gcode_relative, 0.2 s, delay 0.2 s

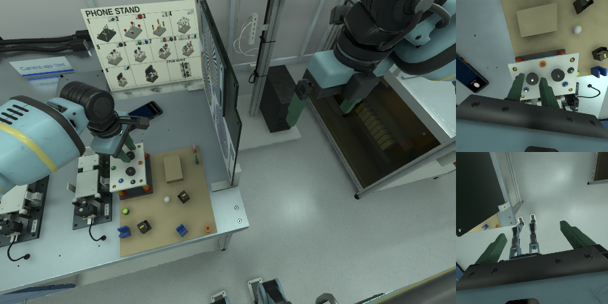R 393 -179 348, 0 0 -100, 0 -100 0, 110. L 561 244 113, 0 -2 -100, -90 43 0, 32. Base. Camera 195 80 655, 46 -18 -87, -30 -95 4

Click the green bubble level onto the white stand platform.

T2 G91 G1 X-18.5 Y0.5 Z2.1 A0.7 B0.0 C15.4 S31.7
